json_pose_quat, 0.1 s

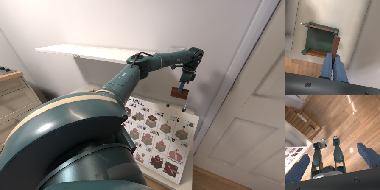R 391 -143 418, 0 0 -100, 0 -100 0, 110. L 565 405 226, -8 10 -99, 83 56 -1, 6. Base. Head 57 34. Camera 77 75 556, 45 69 -56, 84 -54 0
{"right": {"position": [0.391, -0.143, 0.418], "rotation": [0.000, 1.000, 0.000, 0.000], "gripper": 0.110}, "left": {"position": [0.565, 0.405, 0.226], "rotation": [0.058, -0.469, -0.881, -0.026], "gripper": 0.006}, "base": [0.000, 0.000, 0.000], "head": [0.998, 0.599]}

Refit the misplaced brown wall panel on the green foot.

{"left": {"position": [0.568, 0.407, 0.204], "rotation": [0.055, -0.470, -0.881, -0.029], "gripper": 0.001}}
